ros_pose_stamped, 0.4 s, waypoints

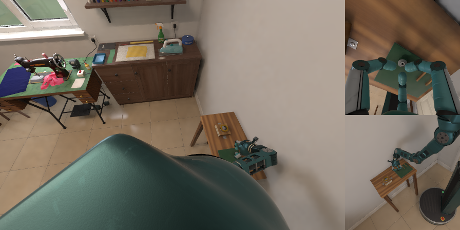R 524 -144 41, 0 0 -100, -59 -81 -1, 19, tips 0 -24 137, 13 8 137, -13 8 137. Base. Camera 79 47 847, 37 36 -85, 69 -72 0
pose: {position: {x: 0.5243, y: -0.1442, z: 0.0405}, orientation: {x: -0.951, y: 0.310, z: 0.000, w: 0.003}}
gripper: {position: 0.0193}
thumb: {thumb_x: 0.0000, thumb_y: -0.0237, thumb_z: 0.1367}
index: {index_x: 0.0130, index_y: 0.0075, index_z: 0.1367}
middle: {middle_x: -0.0130, middle_y: 0.0075, middle_z: 0.1368}
base: {forward: 0.0000, left: 0.0000, turn_left: 0.000}

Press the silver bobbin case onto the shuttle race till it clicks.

pose: {position: {x: 0.5243, y: -0.1438, z: 0.0412}, orientation: {x: -0.951, y: 0.310, z: 0.001, w: 0.001}}
gripper: {position: 0.0123}
thumb: {thumb_x: 0.0000, thumb_y: -0.0143, thumb_z: 0.1366}
index: {index_x: 0.0132, index_y: 0.0075, index_z: 0.1360}
middle: {middle_x: -0.0120, middle_y: 0.0072, middle_z: 0.1370}
base: {forward: -0.0002, left: 0.0000, turn_left: 0.000}
